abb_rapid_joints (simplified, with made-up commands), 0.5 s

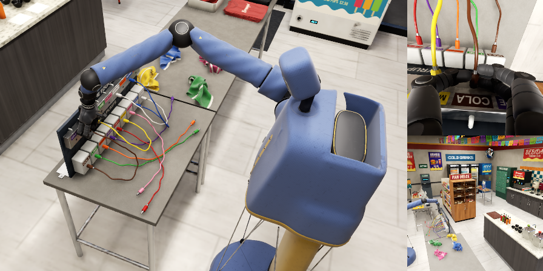R joints 107 8 -124 68 -64 21 62, 972 -18 227, 11 0 -99, 0 100 0, 9, tips 0 -17 157, 15 12 159, -15 15 160. Torso joints 762. Base. Camera 150 1082 1547, 16 -69 -71, -95 -30 8
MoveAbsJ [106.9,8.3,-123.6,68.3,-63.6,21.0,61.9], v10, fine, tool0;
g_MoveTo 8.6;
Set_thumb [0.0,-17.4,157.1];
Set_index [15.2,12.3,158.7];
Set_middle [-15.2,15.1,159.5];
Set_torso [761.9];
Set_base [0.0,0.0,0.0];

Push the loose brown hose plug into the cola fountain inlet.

MoveAbsJ [107.1,8.4,-123.5,68.7,-63.7,21.1,61.9], v10, fine, tool0;
g_MoveTo 24.9;
Set_thumb [0.0,-24.2,158.6];
Set_index [15.2,22.8,160.2];
Set_middle [-15.2,23.8,160.2];
Set_base [0.2,0.0,0.0];
